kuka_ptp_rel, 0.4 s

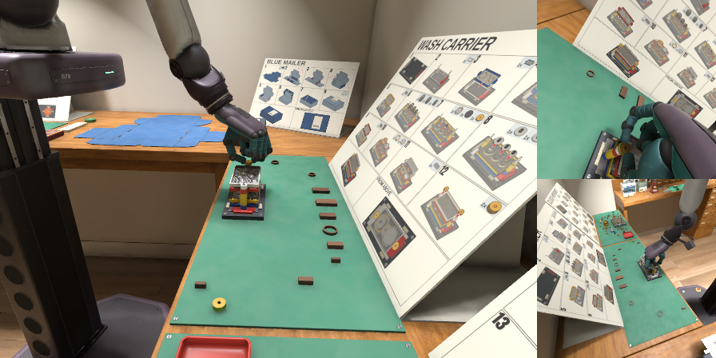R joints 15 52 21 120 18 -28 -33, 503 55 949, 0 0 -100, 99 12 0, 2, tips 11 34 107, 25 57 109, 7 44 72, -10 41 65, -22 40 58. Torso joints 855. Base. Camera 690 -547 1186, -21 89 -39, 97 24 3

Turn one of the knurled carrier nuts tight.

GRIP(0.5)
SET_thumb({thumb_x 3.5, thumb_y -0.6, thumb_z -0.6})
SET_index({index_x -2.8, index_y 1.3, index_z -0.5})
